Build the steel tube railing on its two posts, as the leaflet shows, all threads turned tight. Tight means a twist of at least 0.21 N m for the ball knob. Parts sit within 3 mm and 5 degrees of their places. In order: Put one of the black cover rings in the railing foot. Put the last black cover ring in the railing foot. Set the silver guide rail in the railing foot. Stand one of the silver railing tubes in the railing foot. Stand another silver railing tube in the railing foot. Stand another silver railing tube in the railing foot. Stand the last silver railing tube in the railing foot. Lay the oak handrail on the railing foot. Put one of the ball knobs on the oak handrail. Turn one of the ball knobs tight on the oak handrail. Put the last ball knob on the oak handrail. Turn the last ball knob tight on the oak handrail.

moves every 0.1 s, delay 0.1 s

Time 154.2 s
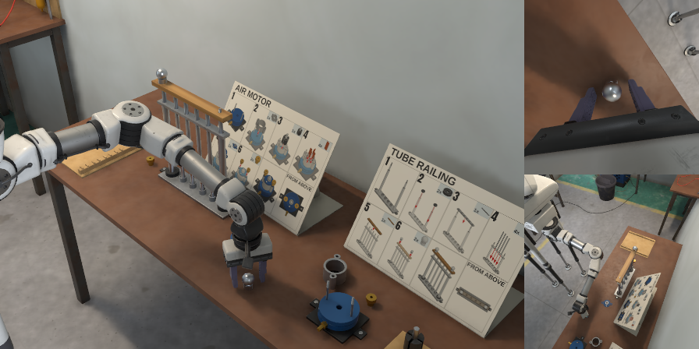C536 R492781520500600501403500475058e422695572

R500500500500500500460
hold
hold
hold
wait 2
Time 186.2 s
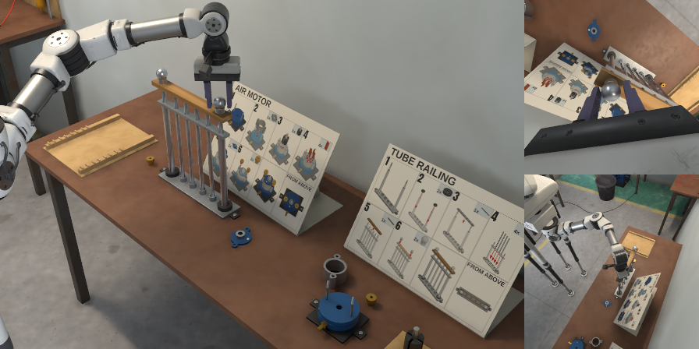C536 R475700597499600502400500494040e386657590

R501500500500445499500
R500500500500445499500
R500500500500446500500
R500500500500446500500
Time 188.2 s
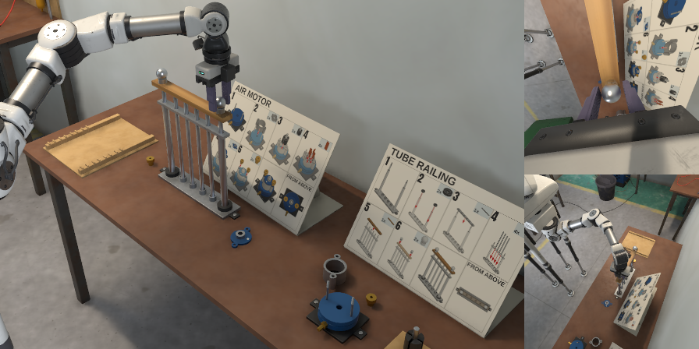C536 R475700597499600501556500583040e385651587

R500500500500468500500
R500500499500488500500
R500500500
R500500500500500500480
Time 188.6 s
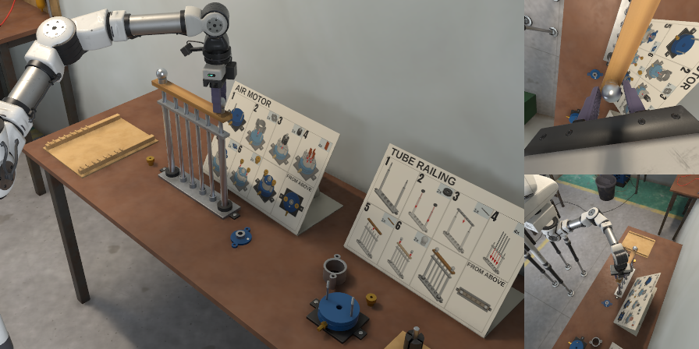C536 R475700597499600501521499598040e385648586

hold
hold
hold
hold
hold
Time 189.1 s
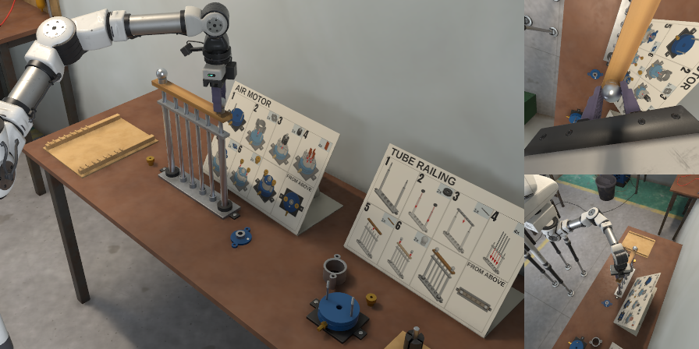C536 R475700597499600501521499598031e385648586

R500500501500504500500
R500500501500522500500
R500500501500541500500
R500500501500551500500
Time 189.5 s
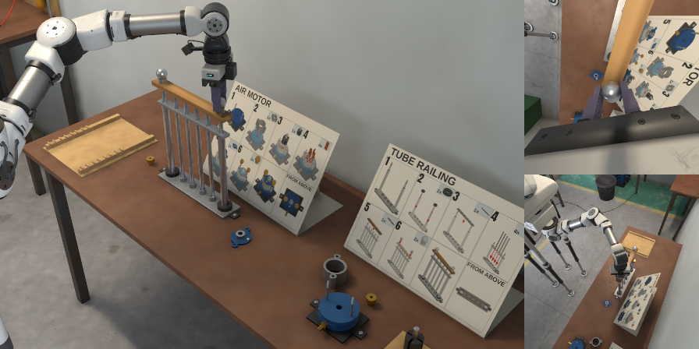C536 R475700597499600501534499594031e385649586

R500500501501553500500
R500500501501552500500
R500500501500552500500
R500500501500553500500
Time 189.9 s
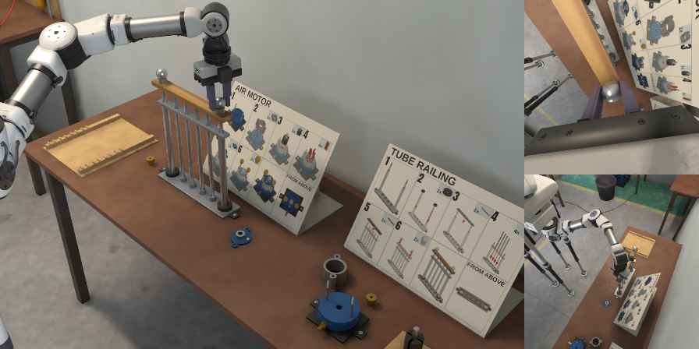C536 R475700597499600501589500545031e386653588

R500500501501553500500
R500500501501552500500
R500500501500552500500
R500500501500552501500
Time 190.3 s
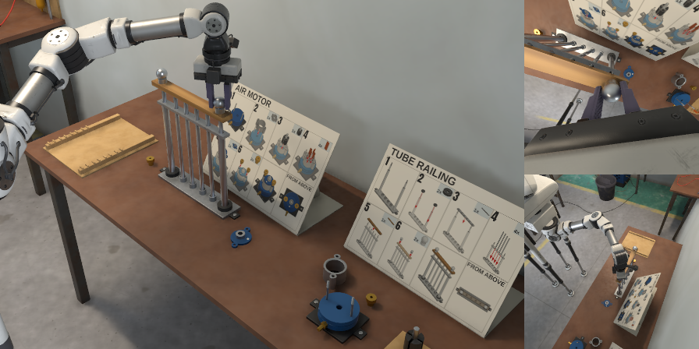C536 R475700596500600501595501469031e386656589

R500500501501553501500
R500500501501553500500
R500500501501552500500
R500500501501552500500
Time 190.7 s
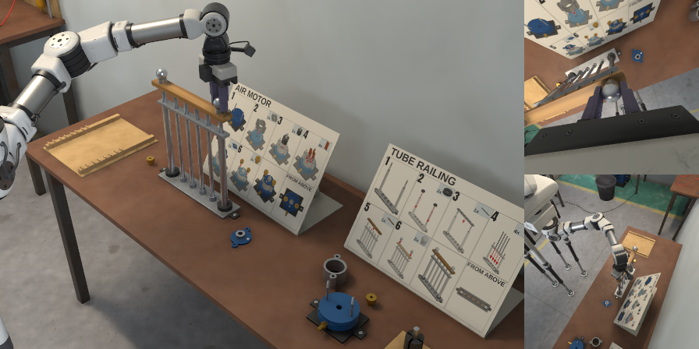C536 R475700596500600501546501411031e387659590

R500500501501553500500
R499500501501553501500
R499500502501552501500
R499500502501552500500
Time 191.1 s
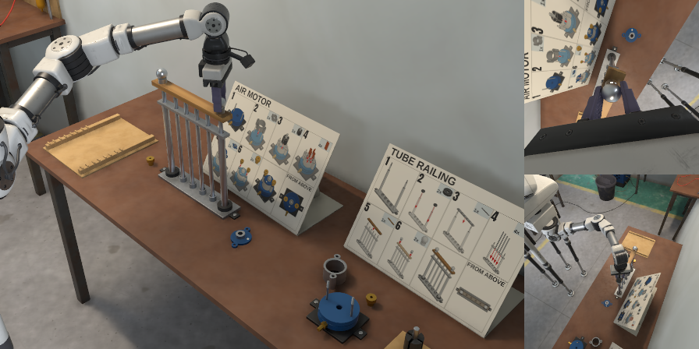C536 R475700596499600501461500408031e387662591

R500500501501552500500e499500500
R500500501501552500500e498495499
R500500501500553500500
R500500502500553500500
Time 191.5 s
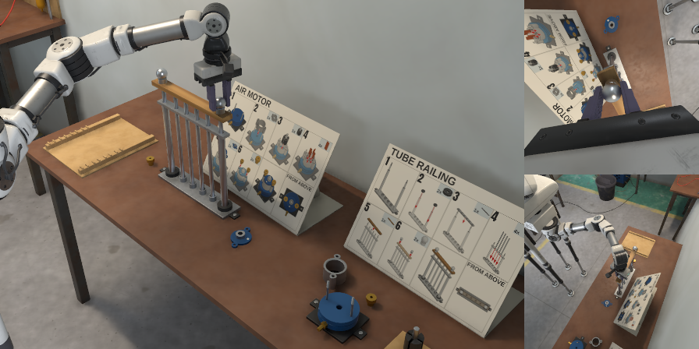C536 R475700596499600501408500461031e387662591

R499500502500552500500
R499500502501552500500
R500500501501550500500e499496499
R500500501500540500500e498490498
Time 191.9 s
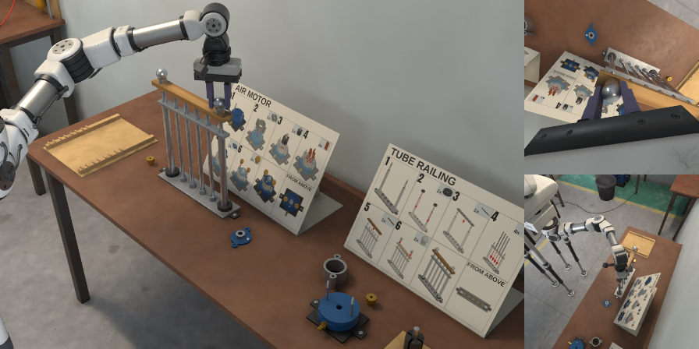C536 R475700596500600501404499528031e387664591

R499500500500528501500
R498499500500517501500
R499499500500511500500
R499499501500506500500
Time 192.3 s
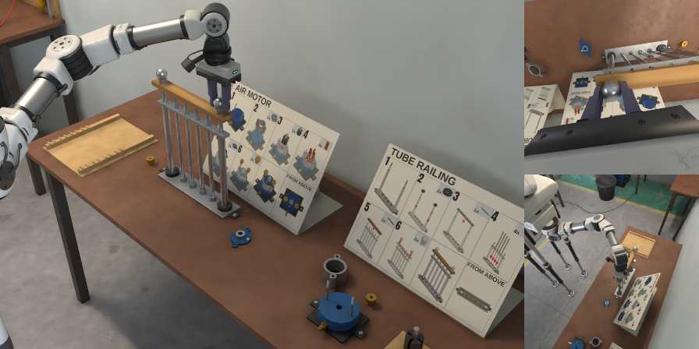C536 R476700597499600501425499566031e387661591

hold
hold
R498499500500500500515
hold
hold
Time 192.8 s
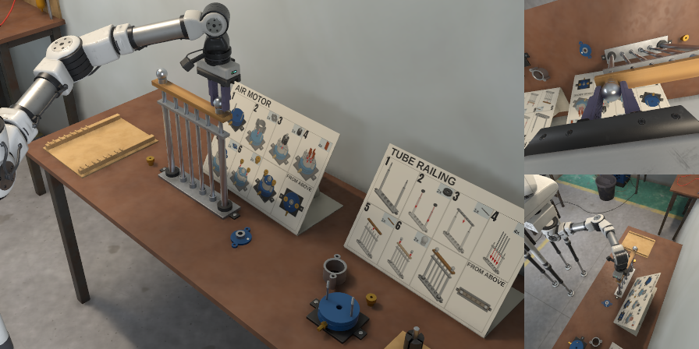C536 R476700597500600501428499570031e387662591

hold
R500500500
hold
hold
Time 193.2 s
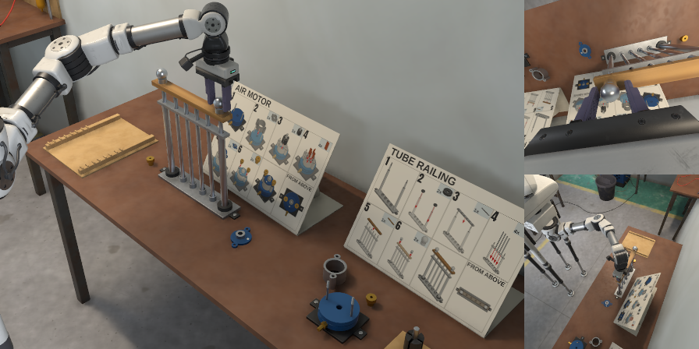C536 R475700597500600501428499570046e387661591

hold
R501500499500492500494
R502500498500482500500
R502500498500467500500
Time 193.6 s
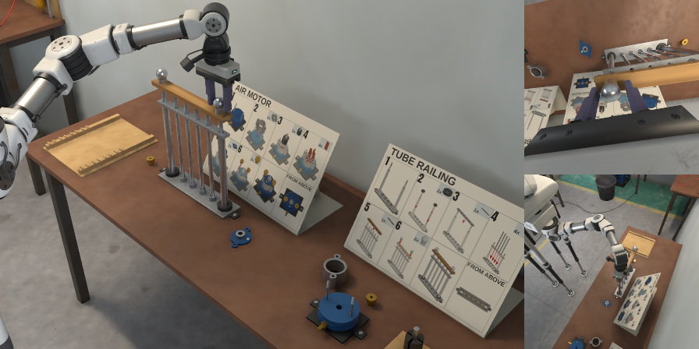C536 R476700596500600501420499560045e387661591

R501500499500453500500
R500500500500446500500
R500500500500444499500
R500500500500444499500
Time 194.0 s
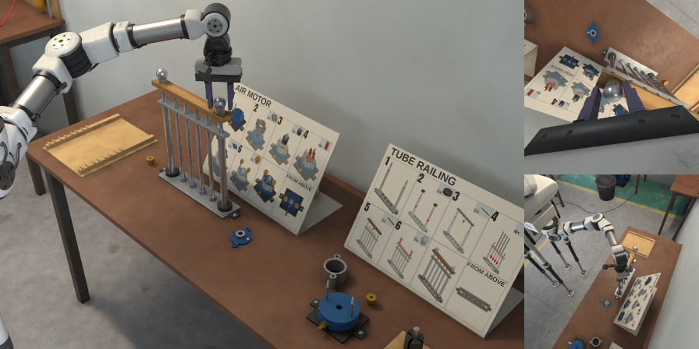C536 R476700596499600501400499500040e387659590

R499500500499444500500
R500500500499444500500
R500500500500448500500
R500500500500467500500
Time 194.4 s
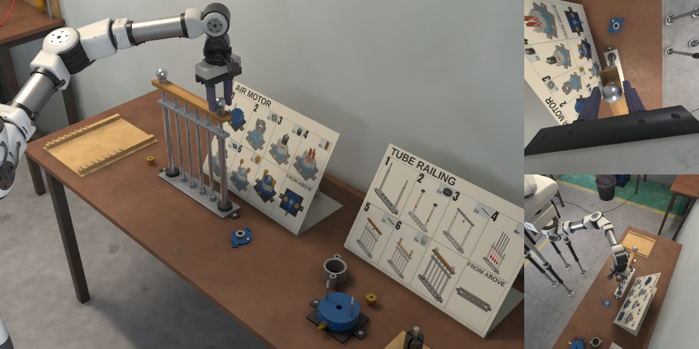C536 R476700596499600501439500421040e387655589

R500500500500488499500
hold
R500500500500500500480
hold
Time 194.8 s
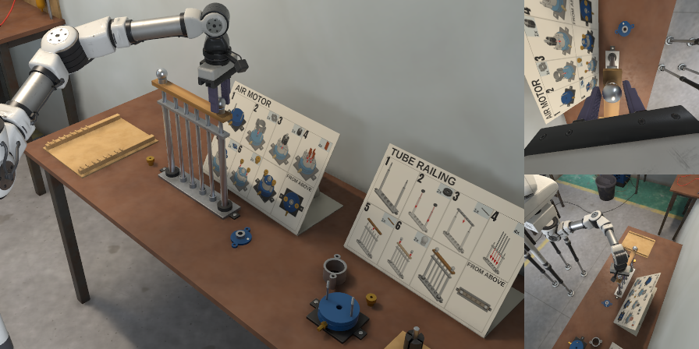C536 R476700596500600501448501414040e386655589

hold
hold
hold
hold
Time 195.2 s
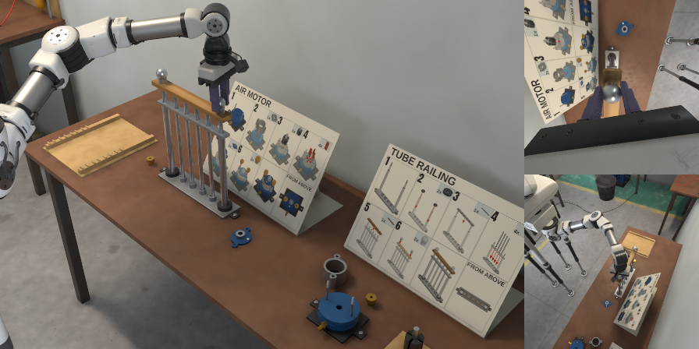C536 R476700596499600501448501414031e386655589

R500500500500504500500
R500500500500523500500
R500500500500544500500
R500500501501555500500
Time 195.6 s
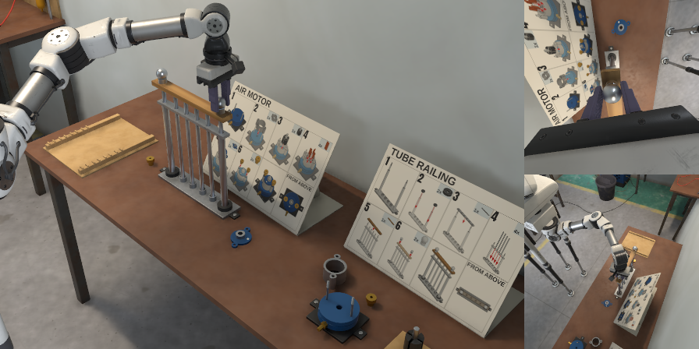C536 R476700596499600501431500428032e386655589

R500500501501557500500
R501500501500557500500
R501500501500557501500
R501500501501557500500
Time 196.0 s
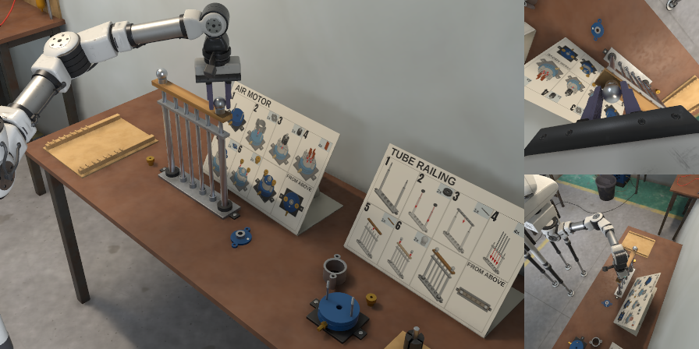C536 R475700596499600501400499502032e387659590

R502500501501555500500
R502500500500543500500
R501500500500529500500
R501500499500517500500
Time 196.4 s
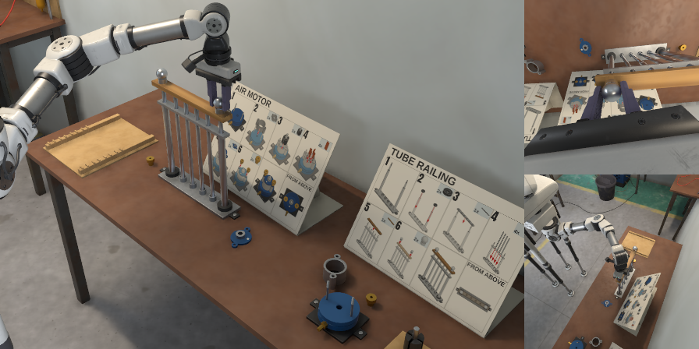C536 R475700596499600501424499565032e387661591

R501500499500511500500
hold
hold
hold
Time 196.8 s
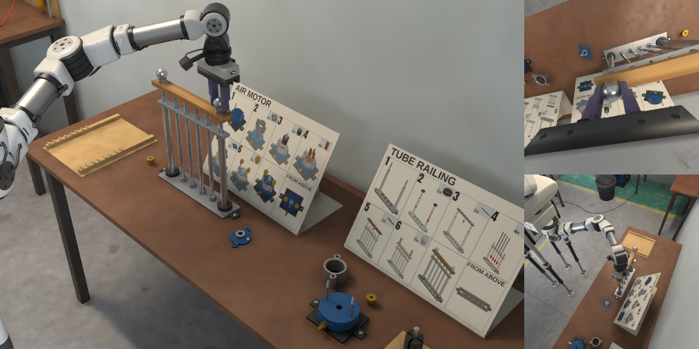C536 R475700596499600502433498574031e388662591

R501500499500501500515
hold
hold
hold
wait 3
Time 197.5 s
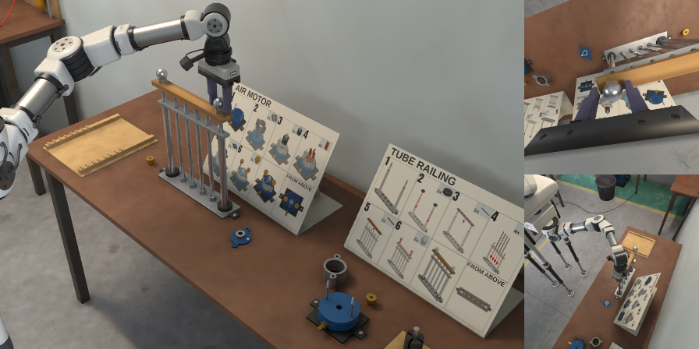C536 R476700596499600502434498575046e388662591

hold
hold
hold
R499500501500500500474
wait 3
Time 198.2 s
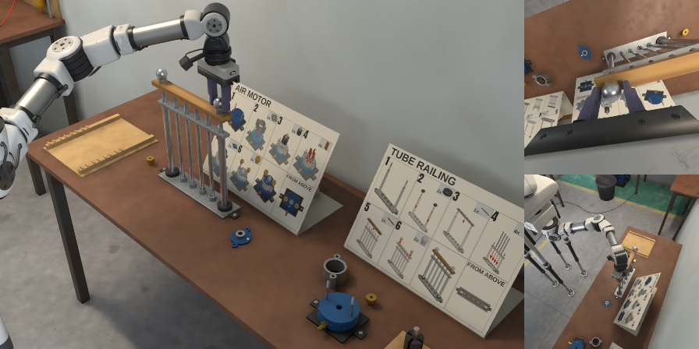C536 R475700596499600502434498575033e388662591

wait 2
R500500500500502500500
R500500500500513500500
R500500500500526500500
R500500500500528500500
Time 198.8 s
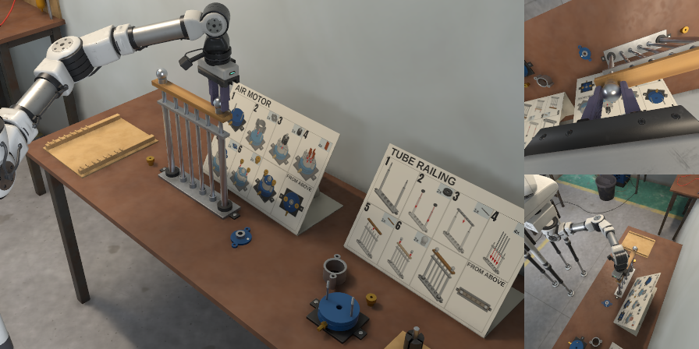C536 R476700596499600502439498579031e388662591

R500500500500524500500
R500500500500517500500
R500500500500510500500
R500500500500505500500
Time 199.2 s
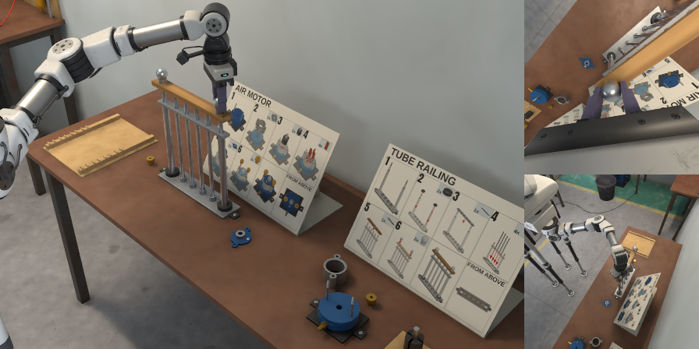C536 R476700596499600501469499595031e388663591

hold
hold
R500500500500501500515
hold
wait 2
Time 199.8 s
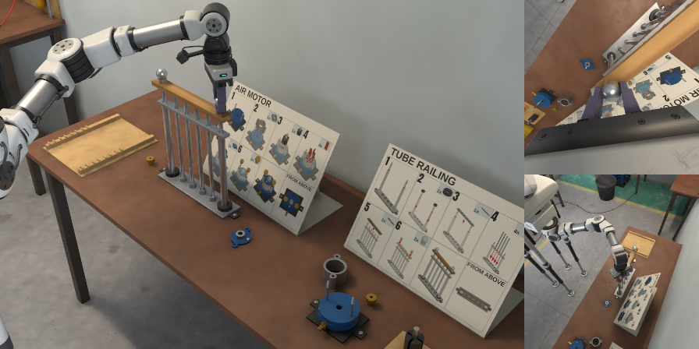C536 R476700596499600501472499596031e388663591

hold
hold
hold
hold
R499491500
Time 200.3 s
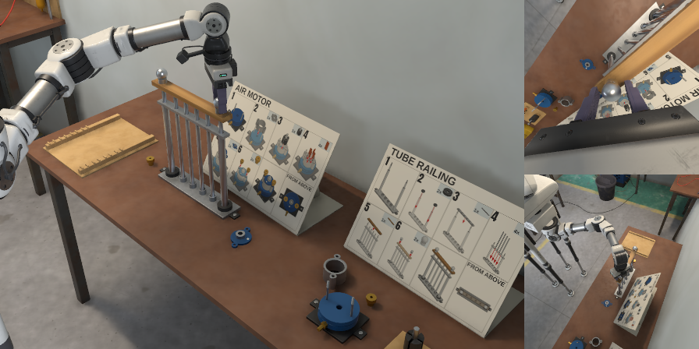C536 R476700596500600501473499596046e388663591

R498481498
R492475492503500497500
R485475484506500494500
R475480476509500492500
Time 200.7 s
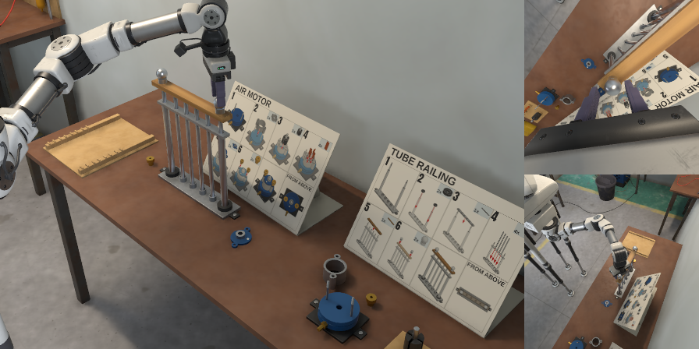C536 R474694595501600503473498596046e386660591

R469487470511500490500
R470491471510500490500
R476493476508500492500
R484496483505500495500
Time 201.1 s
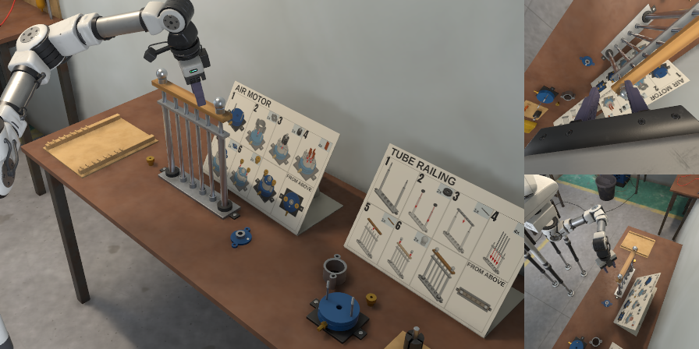C536 R461686583517597519472486595046e366654593

R490498490503500497500
R495499496
hold
R500500500500500500500
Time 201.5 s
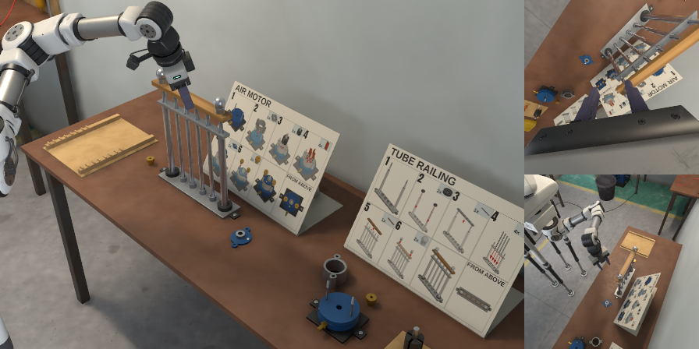C536 R458685579521595523471484594046e362654593

hold
hold
hold
hold
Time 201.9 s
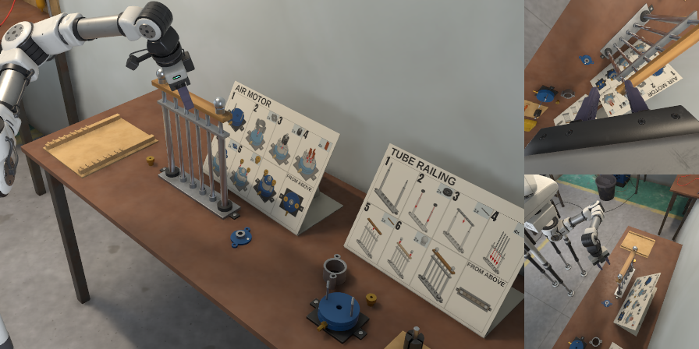C536 R458685579521595523471484594046e362654593

hold
hold
hold
hold
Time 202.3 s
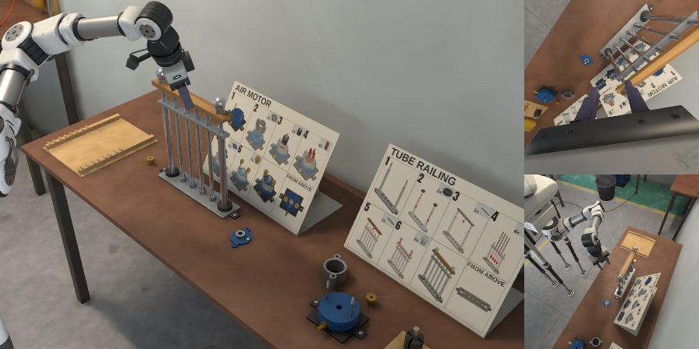C536 R458685579521595523471484594046e362654593

done
